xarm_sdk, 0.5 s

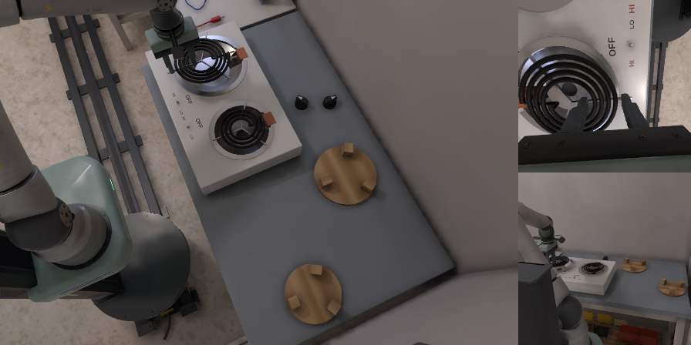R 440 277 113, 0 0 -100, -100 0 0, 49. Base. Camera 391 -322 868, 13 31 -94, 91 -41 -1
arm.set_servo_cartesian([440.3, 277.0, 113.4, 179.8, -0.1, -90.1])
arm.set_gripper_position(380)
base.move(0.0, 0.0, 0.0)

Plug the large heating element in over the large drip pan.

arm.set_servo_cartesian([440.7, 277.7, 98.8, 180.0, 0.1, -90.2])
arm.set_gripper_position(302)
base.move(0.0, 0.2, 0.0)
